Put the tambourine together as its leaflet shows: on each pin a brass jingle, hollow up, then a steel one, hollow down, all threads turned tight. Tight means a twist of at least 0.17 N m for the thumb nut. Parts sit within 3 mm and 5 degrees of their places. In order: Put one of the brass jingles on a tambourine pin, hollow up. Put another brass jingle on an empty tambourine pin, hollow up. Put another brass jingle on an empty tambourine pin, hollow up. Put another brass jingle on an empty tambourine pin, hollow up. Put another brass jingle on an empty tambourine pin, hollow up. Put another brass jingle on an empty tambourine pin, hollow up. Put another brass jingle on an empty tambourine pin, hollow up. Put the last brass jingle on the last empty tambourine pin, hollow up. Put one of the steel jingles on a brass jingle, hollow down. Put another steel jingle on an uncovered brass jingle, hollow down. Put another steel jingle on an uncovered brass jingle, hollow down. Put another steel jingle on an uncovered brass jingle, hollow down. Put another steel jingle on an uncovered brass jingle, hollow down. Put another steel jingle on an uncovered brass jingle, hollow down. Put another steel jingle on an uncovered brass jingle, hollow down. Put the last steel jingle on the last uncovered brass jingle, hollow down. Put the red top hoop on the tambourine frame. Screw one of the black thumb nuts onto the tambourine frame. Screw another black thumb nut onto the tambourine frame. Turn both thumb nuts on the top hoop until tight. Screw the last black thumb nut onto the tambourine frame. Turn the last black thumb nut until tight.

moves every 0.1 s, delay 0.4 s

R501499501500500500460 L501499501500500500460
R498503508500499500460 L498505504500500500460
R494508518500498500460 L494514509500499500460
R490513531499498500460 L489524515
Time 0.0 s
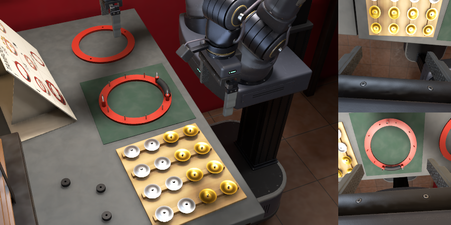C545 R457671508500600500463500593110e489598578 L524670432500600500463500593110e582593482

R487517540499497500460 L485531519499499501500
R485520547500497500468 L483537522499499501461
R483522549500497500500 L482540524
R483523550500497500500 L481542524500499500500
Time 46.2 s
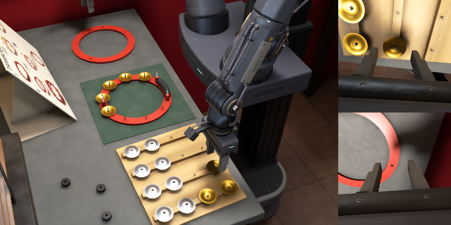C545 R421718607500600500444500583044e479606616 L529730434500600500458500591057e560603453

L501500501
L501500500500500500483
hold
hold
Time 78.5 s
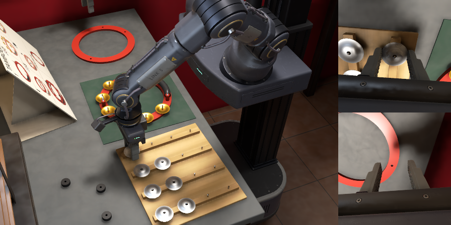C545 R421718607500600500444500583044e479606616 L471738448500600500458500591043e524621446

L498466520
L496475534
L494488546
L493496552
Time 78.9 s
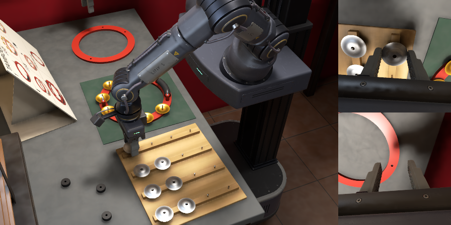C545 R421718607500600500444500583044e479606616 L471732449500600500458500591044e526619447

L493499552
L493500553e481500518
L493500554e480502519
L494500553e479502521
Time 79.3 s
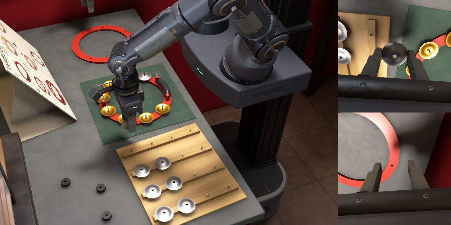C545 R421718607500600500444500583044e479606616 L469723464500600500458500591044e527612454

L493500553e479502525
L493500552e479503526
L494501552e479504527
L493500553e479505529
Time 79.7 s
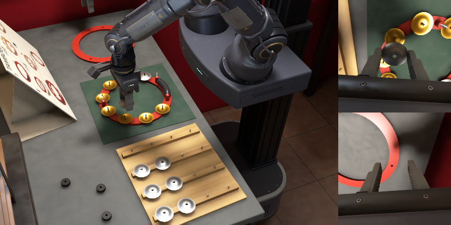C545 R421718607500600500444500583044e479606616 L466724483500600500458500591044e520612462

L493500549e481506528
L495500544e484506526
L496500538e487506524
L496500531e490505520
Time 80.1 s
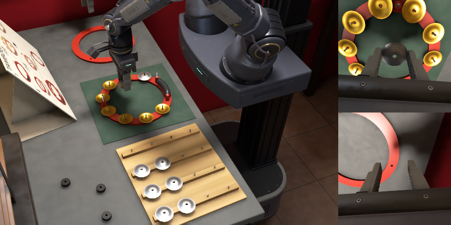C545 R421718607500600500444500583044e479606616 L462724508500600500458500591044e511612473

L498499524e492505515
L499499513
hold
hold
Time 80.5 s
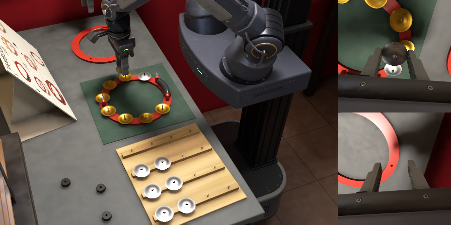C545 R421718607500600500444500583044e479606616 L459724526500600500458500591044e504615484

L501499499
L502501500
L504509501
L506518501
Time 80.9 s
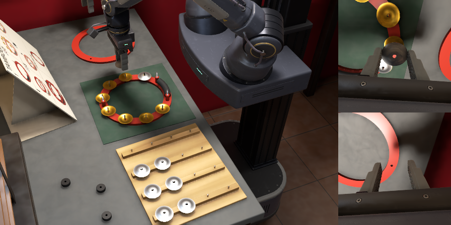C545 R421718607500600500444500583044e479606616 L459724531500600500458500591044e502616489

L505524501
L504525501
L503521500
L502515500500500500513
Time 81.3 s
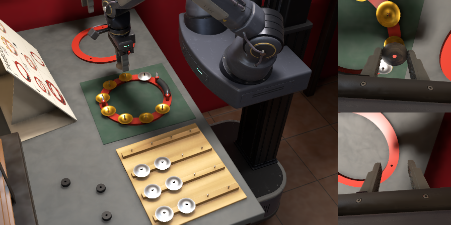C545 R421718607500600500444500583044e479606616 L459727531500600500458500591044e501616489

L501508499
hold
hold
hold
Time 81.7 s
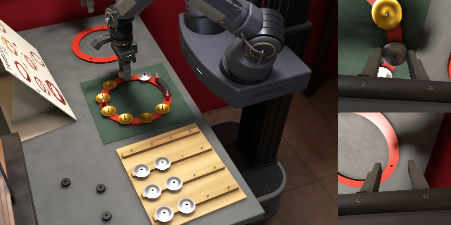C545 R421718607500600500444500583044e479606616 L460737532500600500458500591044e497620492

hold
L501498500
L501488500
L502476498
